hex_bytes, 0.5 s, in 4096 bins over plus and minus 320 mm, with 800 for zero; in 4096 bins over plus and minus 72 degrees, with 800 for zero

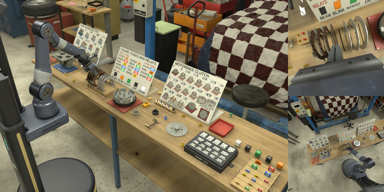R -359 953 1768, 35 87 36, 71 0 -70, 3. Base. Camera 1099, 0 55 84, 100 0 0

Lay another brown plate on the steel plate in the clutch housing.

91D7F2614800800800FF6800800800
